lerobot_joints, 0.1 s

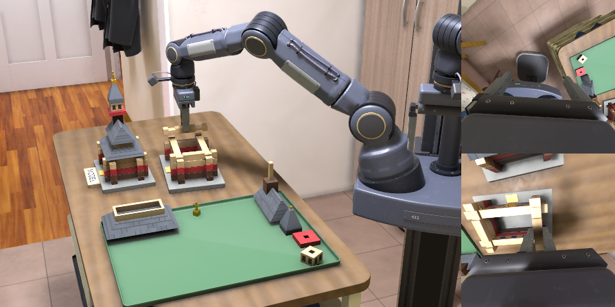R joints 90 35 -30 59 26 73 -54, -76 -745 127, 0 0 -100, -89 -45 0, 18. L joints -48 30 -1 80 -13 85 50, 373 -57 319, 0 0 -100, 0 -100 0, 110. Torso joints 579. Base. Camera 1584 -169 838, -88 -23 -42, -25 97 -1
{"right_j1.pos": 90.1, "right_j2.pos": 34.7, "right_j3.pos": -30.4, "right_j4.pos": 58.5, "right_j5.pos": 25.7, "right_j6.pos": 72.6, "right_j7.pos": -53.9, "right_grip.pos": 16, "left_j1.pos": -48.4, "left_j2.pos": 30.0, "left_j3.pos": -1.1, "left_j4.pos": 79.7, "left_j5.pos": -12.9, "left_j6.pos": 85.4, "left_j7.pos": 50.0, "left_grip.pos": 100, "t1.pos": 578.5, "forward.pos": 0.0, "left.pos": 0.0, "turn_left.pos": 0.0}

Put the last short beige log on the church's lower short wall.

{"right_j1.pos": 90.1, "right_j2.pos": 34.8, "right_j3.pos": -30.4, "right_j4.pos": 58.8, "right_j5.pos": 25.7, "right_j6.pos": 72.2, "right_j7.pos": -53.9, "right_grip.pos": 7, "left_j1.pos": -48.4, "left_j2.pos": 30.0, "left_j3.pos": -1.1, "left_j4.pos": 79.7, "left_j5.pos": -12.9, "left_j6.pos": 85.5, "left_j7.pos": 50.0, "left_grip.pos": 100, "t1.pos": 578.5, "forward.pos": 0.0, "left.pos": 0.0, "turn_left.pos": 0.0}
